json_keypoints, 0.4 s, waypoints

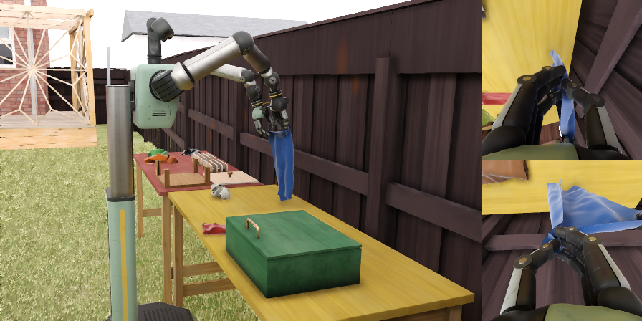R 667 -76 408, 31 0 -95, -4 100 -1, 0, tips 0 -11 144, 23 -2 145, 0 6 148, -23 -2 145. L 653 102 354, 29 -20 -94, 96 1 29, 0, tips 0 7 146, 23 -3 146, 0 -10 149, -23 2 146. Base. Camera -247 -2083 634, 32 93 -18, 95 -32 1
{"right": {"points": [630.0, -76.7, 522.5, 667.4, -86.4, 408.5, 666.5, -66.4, 408.2], "thumb": [0.0, -11.2, 144.4], "index": [23.0, -2.3, 144.6], "middle": [0.0, 6.1, 148.1], "ring": [-23.0, -2.3, 145.0]}, "left": {"points": [618.7, 125.6, 466.3, 662.5, 101.7, 356.7, 643.4, 101.4, 350.9], "thumb": [0.0, 7.4, 146.2], "index": [23.0, -3.2, 145.7], "middle": [0.0, -9.6, 148.7], "ring": [-23.0, 1.8, 145.6]}, "base": [0.0, 0.0, 0.000]}

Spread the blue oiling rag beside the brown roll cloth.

{"right": {"points": [642.9, -86.6, 512.1, 684.9, -96.3, 399.6, 684.5, -76.3, 399.5], "thumb": [0.0, -5.0, 141.7], "middle": [0.0, -1.3, 144.9], "ring": [-23.0, -2.5, 144.9]}, "left": {"points": [635.6, 110.4, 483.2, 685.5, 99.1, 374.2, 666.4, 98.9, 367.4], "thumb": [0.0, -3.2, 141.5], "index": [23.0, -1.2, 144.8], "middle": [0.0, 1.2, 144.7], "ring": [-23.0, 3.0, 145.0]}, "base": [0.1, 0.1, 0.000]}
